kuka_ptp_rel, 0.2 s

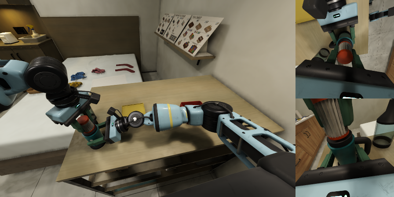R joints 94 17 -93 94 -56 14 -57, 449 172 57, -1 96 -27, 100 1 -1, 61. L joints 142 39 -110 113 108 -80 132, 451 169 143, -1 0 -100, -90 44 1, 39. Torso joints 415. Base. Camera 191 -18 468, 72 -16 -67, -22 -98 0

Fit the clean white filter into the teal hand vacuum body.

R: GRIP(46.9)
L: PTP_REL {A1 -0.21, A2 0.02, A3 -0.10, A4 0.10, A5 -0.25, A6 0.19, A7 0.09}
L: GRIP(23.6)
